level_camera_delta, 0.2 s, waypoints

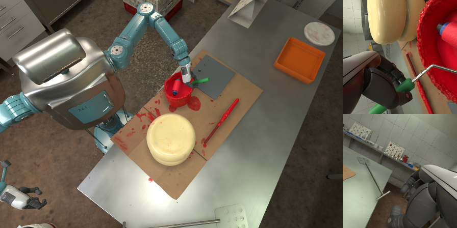R -482 851 -37, 43 90 1, 72 -34 -61, 17, tips 17 24 107, 17 70 108, 6 44 74. L 168 928 553, 67 74 0, 15 -13 98, 16, tips 16 -29 124, 21 -59 125, 4 -60 125. Base. Camera 1160, 3 93 36, 100 -4 0

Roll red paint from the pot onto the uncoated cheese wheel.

R500500500500500500501t500500500i500499500m500500500 L500465500500500500485t503478493i499513495m500506498 B500500500
